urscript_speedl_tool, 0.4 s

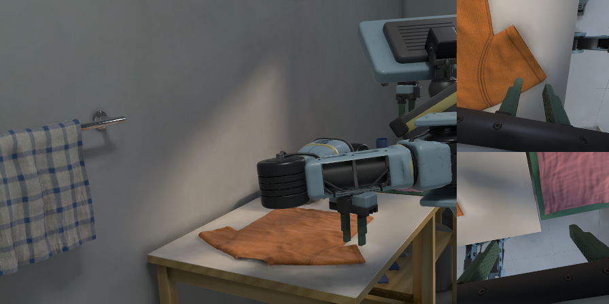R 597 260 1776, -1 100 -2, 54 2 84, 110. L 280 470 1234, 1 100 0, 67 -1 -74, 33. Base. Camera 1280, -1 18 98, 100 7 0

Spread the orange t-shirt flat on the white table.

speedl(in_tool([0.002, -0.005, 0.092, 0.24, 0.03, -0.36]), a=5) # right
rq_move(0) # right
speedl(in_tool([0.000, 0.000, 0.000, 0.00, 0.00, 0.00]), a=5) # left
rq_move(179) # left
set_base([0.000, 0.000, 0.000])
